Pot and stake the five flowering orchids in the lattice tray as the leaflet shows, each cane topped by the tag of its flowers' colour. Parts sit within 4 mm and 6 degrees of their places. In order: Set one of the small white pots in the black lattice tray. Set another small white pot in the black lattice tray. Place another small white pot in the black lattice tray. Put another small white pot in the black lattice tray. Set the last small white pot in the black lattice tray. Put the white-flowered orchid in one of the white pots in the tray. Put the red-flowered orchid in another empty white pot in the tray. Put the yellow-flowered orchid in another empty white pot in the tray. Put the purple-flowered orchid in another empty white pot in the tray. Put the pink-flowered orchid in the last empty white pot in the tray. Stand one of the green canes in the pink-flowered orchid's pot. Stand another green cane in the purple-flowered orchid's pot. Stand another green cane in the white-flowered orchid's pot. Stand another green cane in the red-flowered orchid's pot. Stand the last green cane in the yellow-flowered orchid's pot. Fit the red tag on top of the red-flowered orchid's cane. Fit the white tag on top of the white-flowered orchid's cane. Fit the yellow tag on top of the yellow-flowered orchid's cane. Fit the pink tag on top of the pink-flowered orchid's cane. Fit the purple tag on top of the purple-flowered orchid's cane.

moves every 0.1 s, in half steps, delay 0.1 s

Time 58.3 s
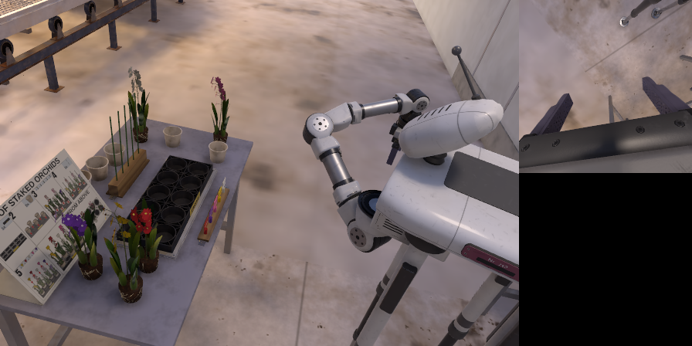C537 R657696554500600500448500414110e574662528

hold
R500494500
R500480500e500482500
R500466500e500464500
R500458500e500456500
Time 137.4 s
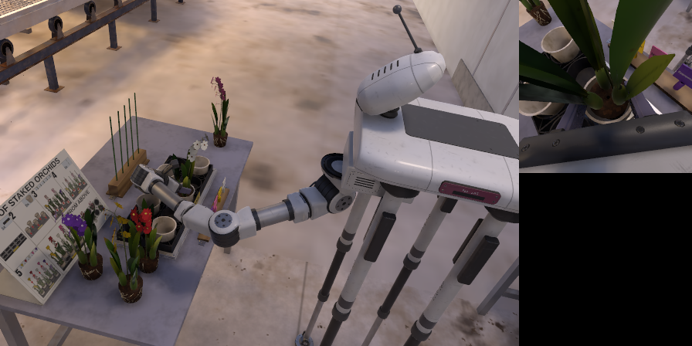C537 R462753544550564558575501434058e507714458

R500504500
hold
R500504500498500500518
hold
hold
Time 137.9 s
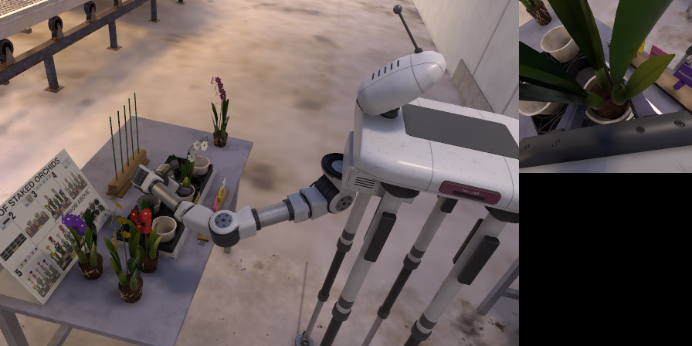C537 R462753544550564558575500434058e507714458

R500504500500500500500
R500502500
hold
R498496498
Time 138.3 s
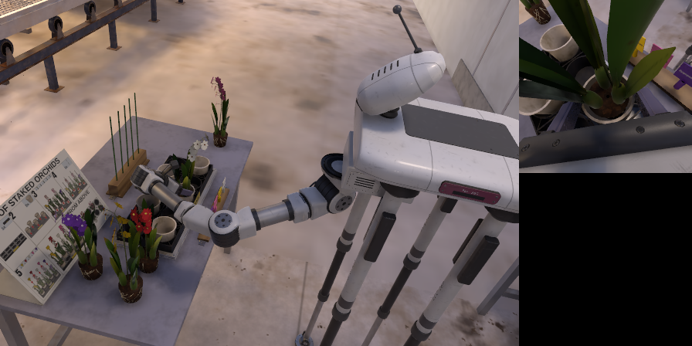C537 R462753544550564558575500434076e507714458

R487480483
R472462468
R463452460
R462452457498498500500
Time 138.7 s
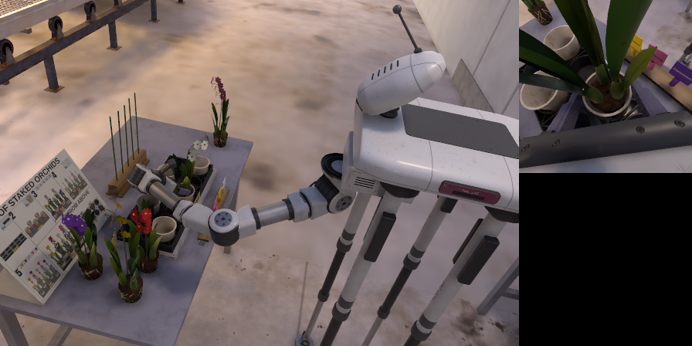C537 R459748540550564558575500434076e506710458

R464454458496492501500
R469456461493484505500e503464474
R480464469488470508500e518466444
R488474477483458511500e530470424
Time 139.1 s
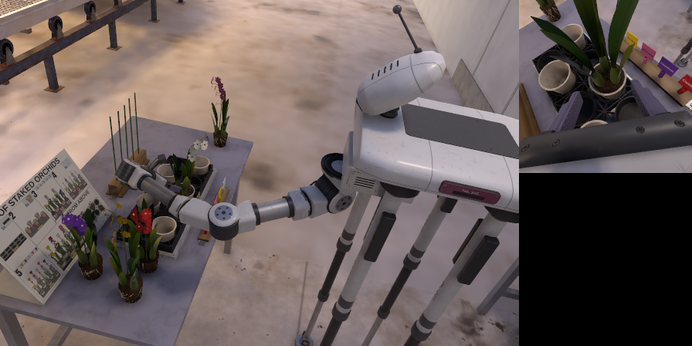C537 R452739531544567560581500441076e507703453

R496482481479450512500e537466418
R500486480480444510500
R505490475483440505500
R506496469487440501504
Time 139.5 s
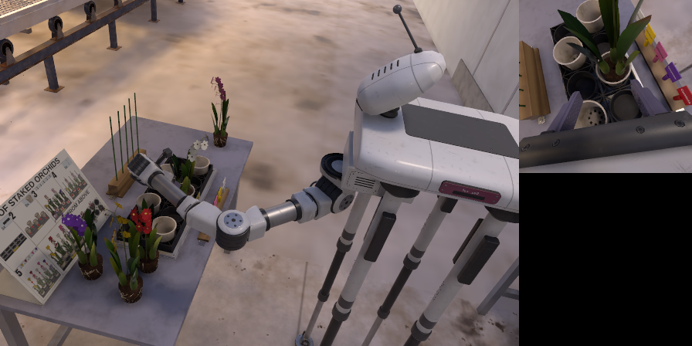C537 R451735528519577560595500470076e513698440

R506498460492440500500
R507500457496438499500
R508502453498438500500
R508502451500438500500
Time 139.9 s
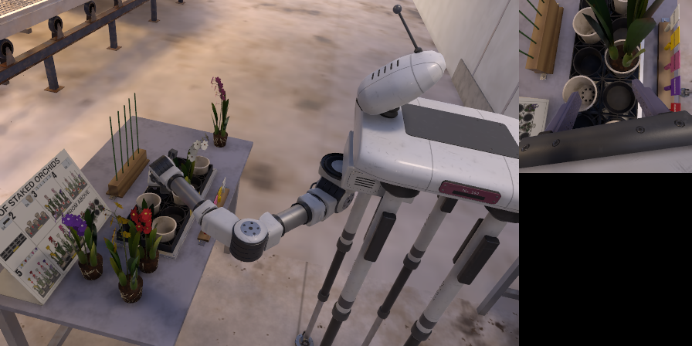C537 R452735520491582557599500514080e524690425

R509504447502438500500
R509506445502438500500
R507506444504438501500
R507506444504438503500
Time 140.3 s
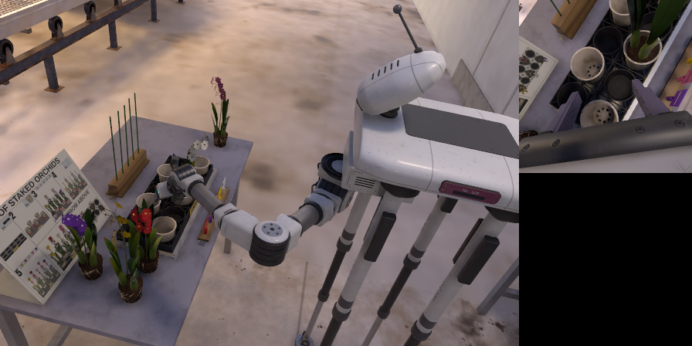C537 R454735509466581548583501556080e536680416

R509508445504438503500e537458487
R509508447503438505500e529480488
R507510448505438507500e521500488
R504510450505438507500
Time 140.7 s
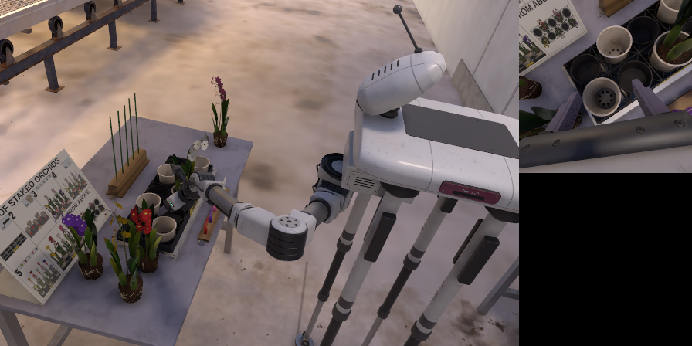C537 R455737496444578527545502589080e545671412

R506510450502438509500
R506510452502438511500
R505510454500438510500
R505512454500438512500e469522514
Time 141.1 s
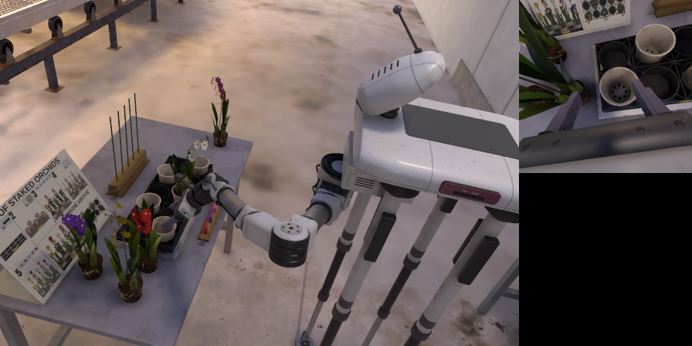C537 R457739487432574504507501600080e545675411

R507512457498438512500e458516524
R507512458496440511500
R507512465494448511500
R506510471494458509500
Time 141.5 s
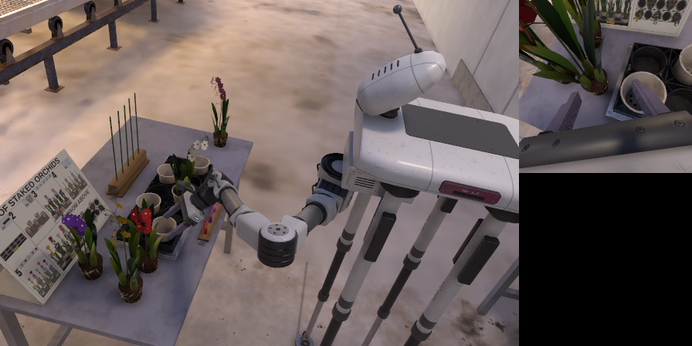C537 R458741477432566470459500591080e535681416

R504506482497476504500
hold
R500500500498498500500
hold
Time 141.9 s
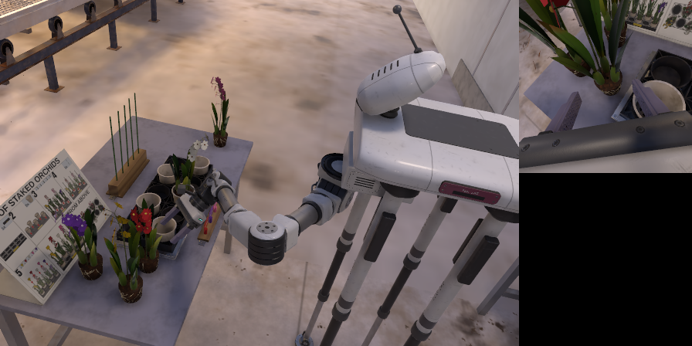C537 R459742473435564459446500584080e533682418

hold
R480520488
R458538477500502500500
R447552471
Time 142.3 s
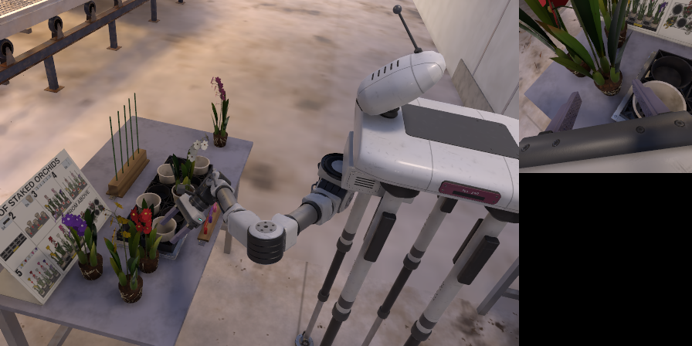C537 R456745472435563458446501584080e532684418

R447552471
R456542475
R469530481500502500460
R482518488500502500460
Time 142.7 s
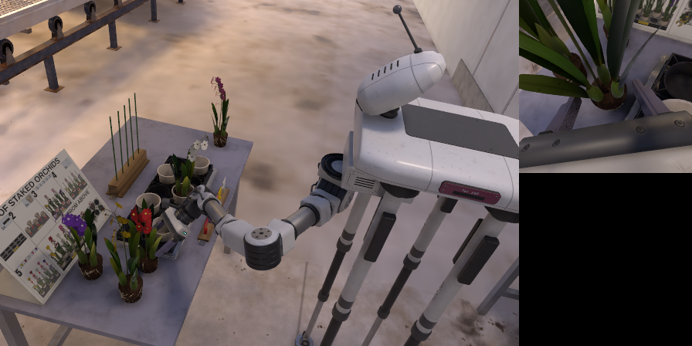C537 R447753467435564458446501584080e531689418

R493508494502500500460
R498502500
R500500500500500500460
R500500500500500500460
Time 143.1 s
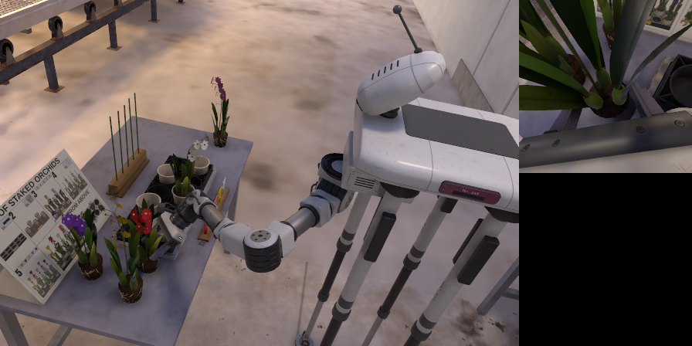C537 R445756465435564459447500585064e531690418

R500500500500500500490
R500500500500500500490
R500500500500500500490
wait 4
R498472502500502500500e502476500
R495442503500504500500
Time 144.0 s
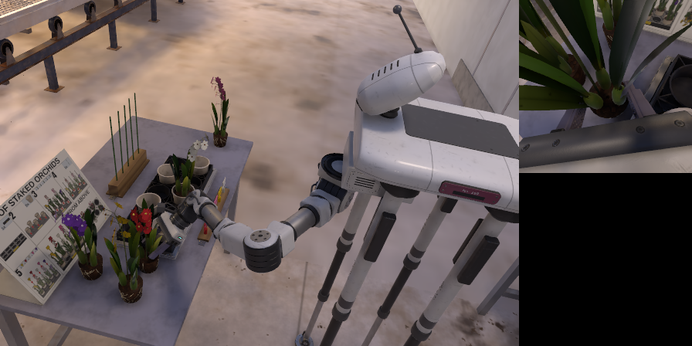C537 R445756465435564459447500585058e532689418

R490422510500514502500
R482420519498524502500
R470418528498540500500
R459418541500552500500
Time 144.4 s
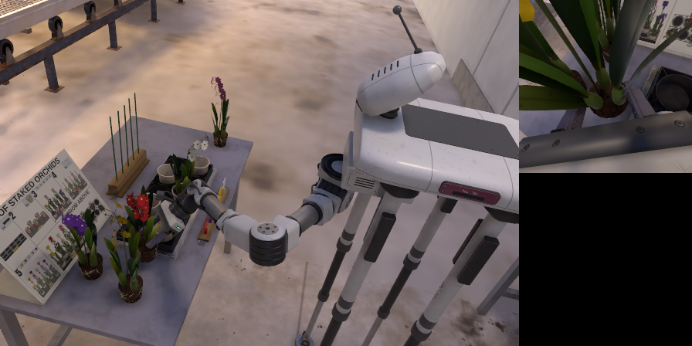C537 R442742467431563465455501589058e534681417

R458424546502558500500e531456488
R459434551502560500500e524460493
R464446554500562500500e517466497
R469456559500562502500e507474504
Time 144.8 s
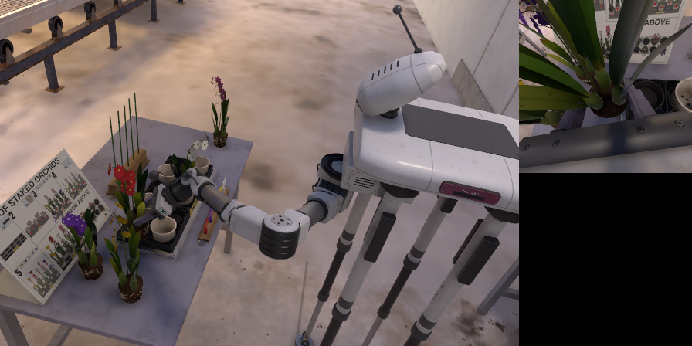C537 R433725478423564499499501600058e540670415

R478470565500562502500
R485482571502562500500
R492498576502560500500
R498512581502560500500
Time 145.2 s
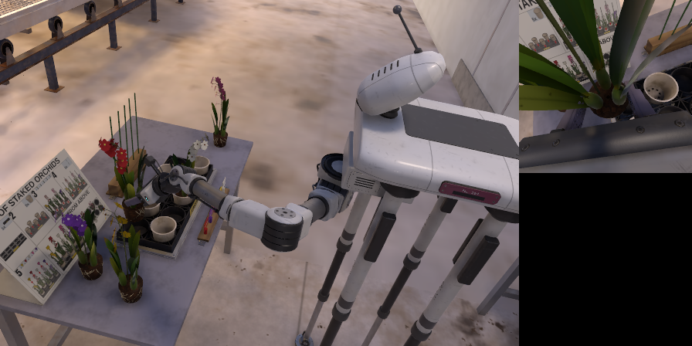C537 R429720490429565528538501593058e540668417

R501524584500560500500
R505530587500560502500
R508536588500560502500
R511538584500560500500
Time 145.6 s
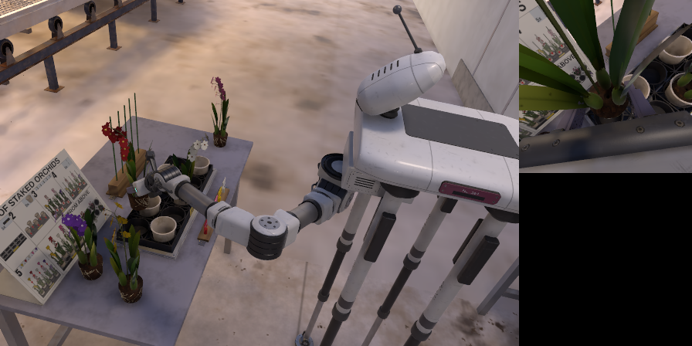C537 R430725510451565558577501564058e528687421

R512534572500552500500
R509528557500540502500
R506516532500522502500
hold
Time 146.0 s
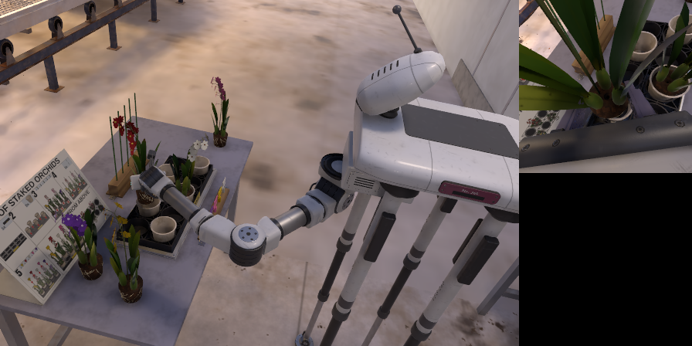C537 R431732523472565571593500536058e521697428

hold
R500498498500500500500
hold
R500504500
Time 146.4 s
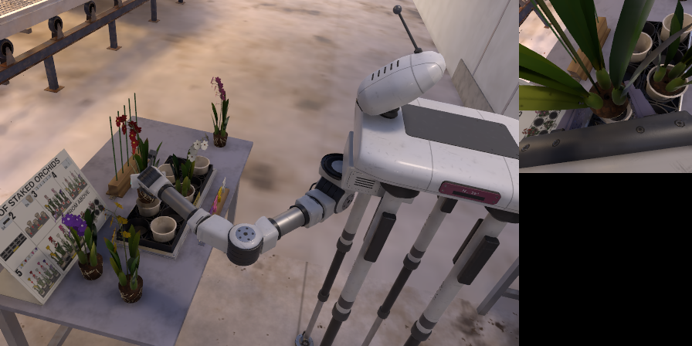C537 R432732524475565572594501533058e520698430

R502528500
R504554499502500500500
R502568498
R500566498
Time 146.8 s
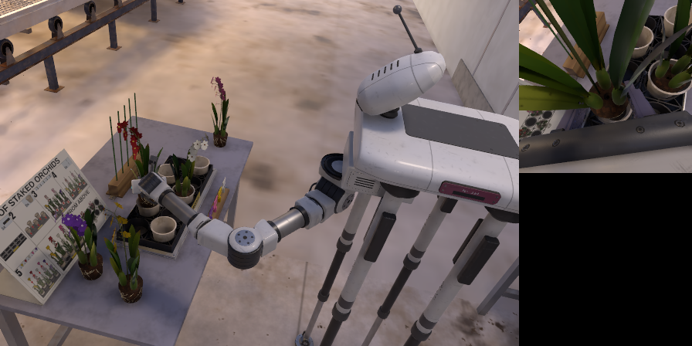C537 R432742524475564572594500533058e521704429

R502558500500502500500
R502546500
R502532500
R500520500
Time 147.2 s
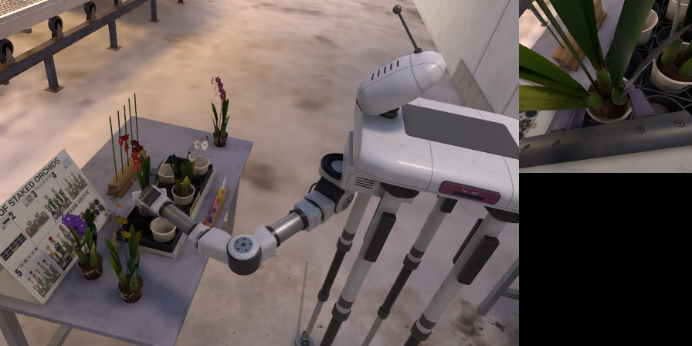C537 R433752524475564572595500532058e521710430

R500510500
hold
hold
R500502500500500500518
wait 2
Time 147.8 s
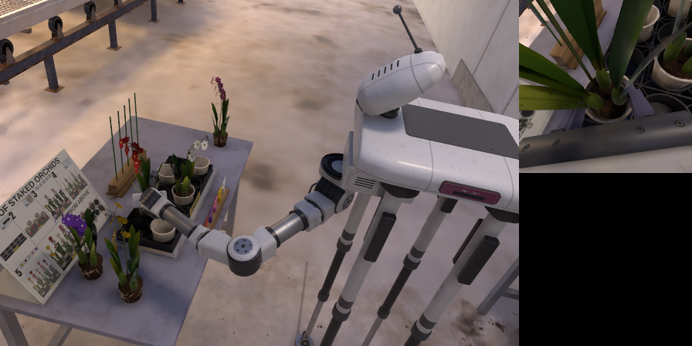C537 R433753524475564573595500532058e521711431

hold
hold
hold
R502490488
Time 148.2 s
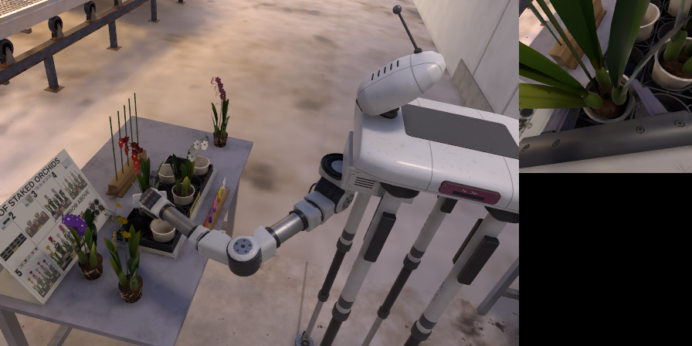C537 R433753524475564572595500532076e521711431

R510472469
R516458454
R519452449
R515454446498498500500
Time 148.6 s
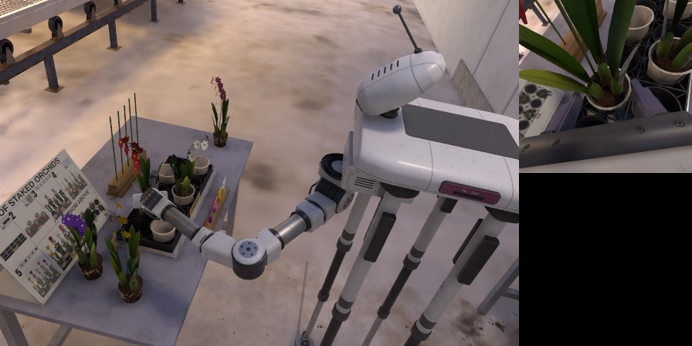C537 R435746516475564572595501532076e526708425

R509456445498490498500
R501464445495478497500
R487474446491464496500
R478484450489454494500
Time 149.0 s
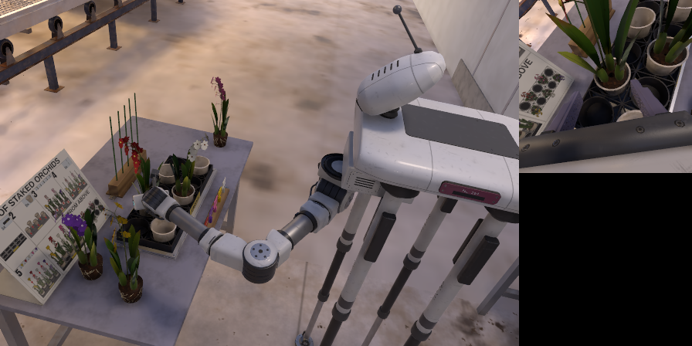C537 R435738504465568565588501547076e532698418

R471490453489446492500
R469492453490444490504
R469492453490442490500
R469494451492440490500
